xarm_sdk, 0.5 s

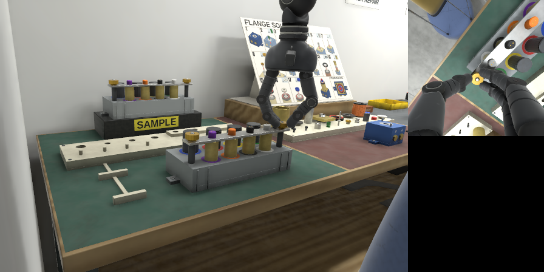R 527 -131 119, 0 0 -100, 78 62 0, 13, tips 0 -19 175, 15 15 177, -15 18 177. Base. Camera 55 386 268, 81 -51 -28, -52 -85 4
arm.set_servo_cartesian([527.5, -130.6, 119.0, -179.8, 0.1, 128.3])
arm.set_gripper_position(72)
arm.move_thumb(0.0, -18.8, 175.3)
arm.move_index(15.2, 15.4, 176.9)
arm.move_middle(-15.2, 17.8, 177.5)
base.move(0.0, 0.0, 0.0)

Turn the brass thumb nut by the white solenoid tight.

arm.set_servo_cartesian([527.5, -130.6, 116.8, -179.8, 0.0, 123.4])
arm.set_gripper_position(0)
arm.move_thumb(0.0, 5.7, 163.3)
arm.move_index(15.2, -2.1, 169.3)
arm.move_middle(-15.2, -1.4, 169.4)
